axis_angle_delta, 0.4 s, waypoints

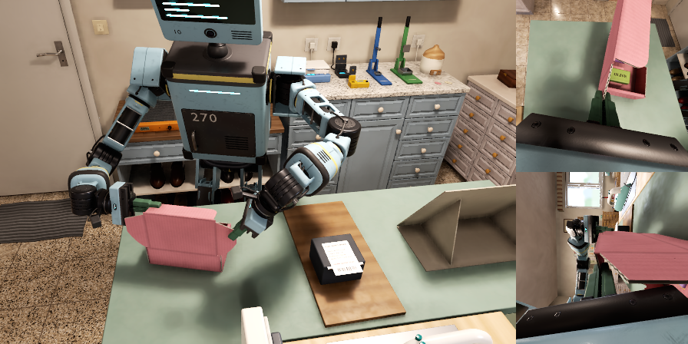R 551 -82 186, 1 100 0, 26 0 -97, 2. L 596 140 157, -1 -59 -81, -100 2 -1, 2. Base. Camera 1316 277 870, -81 -9 -57, -12 99 2

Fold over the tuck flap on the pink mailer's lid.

right position: 0.7 0.0 -1.6; rotation: -0.01 -1.00 0.03 24.4; gripper: 0.3
left rotation: 0.23 0.97 0.04 0.5; gripper: 0.3
base: 0.0 0.0 0.0
